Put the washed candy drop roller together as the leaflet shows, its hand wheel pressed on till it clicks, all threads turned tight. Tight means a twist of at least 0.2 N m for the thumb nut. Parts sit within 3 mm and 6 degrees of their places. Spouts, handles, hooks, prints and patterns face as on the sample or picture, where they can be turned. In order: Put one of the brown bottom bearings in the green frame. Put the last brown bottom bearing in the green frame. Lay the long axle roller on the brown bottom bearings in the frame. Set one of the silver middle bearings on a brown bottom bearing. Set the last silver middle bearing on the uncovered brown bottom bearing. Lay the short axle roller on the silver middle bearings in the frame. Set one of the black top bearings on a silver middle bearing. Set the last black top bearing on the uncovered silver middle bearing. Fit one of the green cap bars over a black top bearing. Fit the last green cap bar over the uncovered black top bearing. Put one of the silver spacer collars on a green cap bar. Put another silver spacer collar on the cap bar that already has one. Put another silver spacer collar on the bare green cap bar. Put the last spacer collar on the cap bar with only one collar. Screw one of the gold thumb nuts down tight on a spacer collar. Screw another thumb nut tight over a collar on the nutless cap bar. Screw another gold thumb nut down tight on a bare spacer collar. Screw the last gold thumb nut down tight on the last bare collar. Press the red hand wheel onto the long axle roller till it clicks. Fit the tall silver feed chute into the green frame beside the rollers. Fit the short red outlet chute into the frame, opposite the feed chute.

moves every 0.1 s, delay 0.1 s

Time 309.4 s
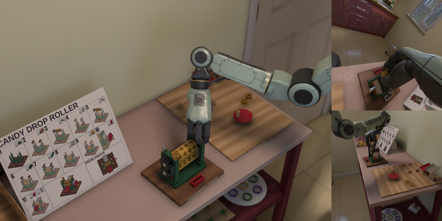C541 R528794562500600500490500401017t520538648i531574650m508574649r486549578e607746566

R501499500501508500500t503530488i497484494m499485494r500500497
R501500500501516500500r500500497
R501500500500526500500t503528489r500500497
R501500500500533500500t503527490i497485495m500487494r500501497
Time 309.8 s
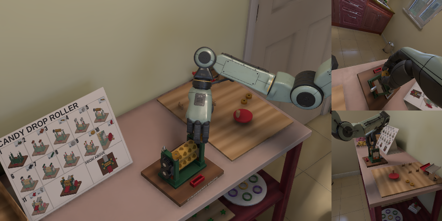C541 R528794562500600500472501404016t520539648i531574650m507574649r486549574e614751564

R501500500500535500500t502525491i498486496m500488495r500501497
R501500500500535501500t502523492i498487496r500501497
R501500499501535501500t502521493m500489496r500501497
R501500499501535500500t502520493i498489496m500490496
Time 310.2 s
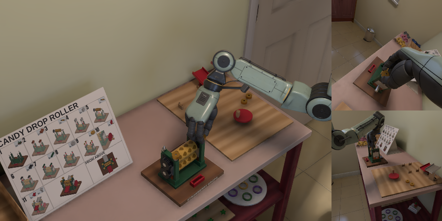C541 R528794562500600500426500432016t519539648i531574650m507574650r486550570e628759558

R501500499500535500500t502518494r500501498
R501500499500535500500i498490497m500491496r500501499
R501500499501534500500t503519494m500490496r500501499
R501500499501533500500t503521493i497489496
